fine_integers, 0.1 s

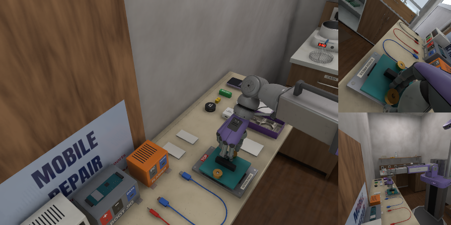R 612 -199 946, -3 -6 -100, 36 93 -7, 31, tips 15 24 121, 24 70 123, 6 70 123, -8 31 78, -18 32 70. Base. Camera 538 393 1618, 35 -68 -65, -91 -42 -5
61193,-19947,94603,-5703,-30719,1051,3119,1483,2428,12148,2373,7045,12261,604,7049,12275,-833,3108,7795,-1815,3236,6980,0,0,0

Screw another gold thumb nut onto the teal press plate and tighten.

62890,-20903,94956,-5705,-30722,1058,3115,1494,2439,12148,2367,7024,12258,604,7034,12274,-832,3101,7830,-1759,3221,6983,2,5,0
